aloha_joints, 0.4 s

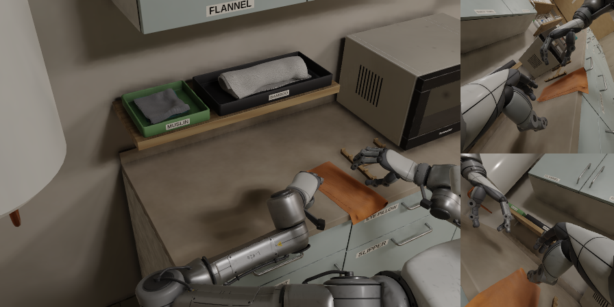R joints 22 34 -30 131 25 -41 18, 604 -62 122, 54 49 -68, 46 51 73, 49, tips 13 18 134, 25 83 135, 7 84 135, -11 84 132. L joints 38 63 -53 139 16 -49 54, 560 115 101, 40 -25 -88, -66 59 -47, 63, tips 13 -18 134, 25 -112 135, 7 -82 136, -11 -82 131. Torso joints 663. Base. Camera -330 543 996, 78 -18 -61, -23 -97 -1
[0.661, 1.093, -0.920, 2.430, 0.285, -0.856, 0.937, 0.61, 0.013, -0.018, 0.134, 0.025, -0.112, 0.135, 0.007, -0.082, 0.136, -0.011, -0.082, 0.131, 0.389, 0.597, -0.521, 2.278, 0.436, -0.709, 0.316, 0.48, 0.013, 0.018, 0.134, 0.025, 0.083, 0.135, 0.007, 0.084, 0.135, -0.011, 0.084, 0.132, 0.663, 0.000, 0.000, 0.000]

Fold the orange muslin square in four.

[0.660, 1.097, -0.917, 2.430, 0.291, -0.854, 0.941, 0.53, 0.013, -0.018, 0.134, 0.025, -0.108, 0.136, 0.007, -0.081, 0.136, -0.011, -0.081, 0.131, 0.145, 0.421, -0.468, 2.287, 0.208, -0.502, 0.253, 0.49, 0.013, 0.018, 0.134, 0.025, 0.084, 0.135, 0.007, 0.083, 0.135, -0.012, 0.085, 0.132, 0.663, 0.000, 0.000, 0.000]
